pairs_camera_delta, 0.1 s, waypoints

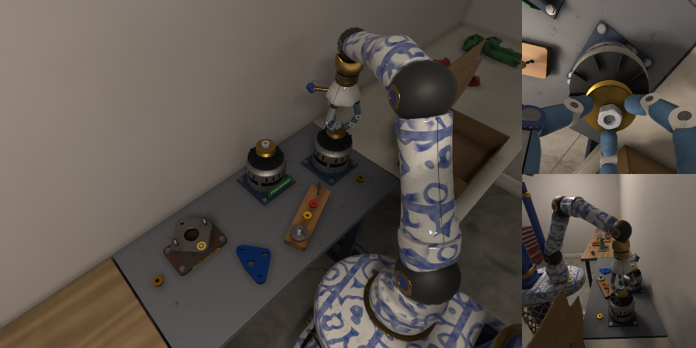R 228 -150 974, 3 64 77, 69 -57 45, 35, tips 0 -25 147, 22 13 147, -22 13 146. Base. Camera 836, -2 -64 -77

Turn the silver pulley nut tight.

position x=+1 y=+0 z=-1 rotation rx=-1.4 ry=-34.4 rz=-41.0 grip=+1 thumb thumb_x=+0 thumb_y=+0 thumb_z=+0 index index_x=+0 index_y=-1 index_z=+0 middle middle_x=+1 middle_y=+0 middle_z=+0 | base forward=+0 left=+0 turn_left=+0.0
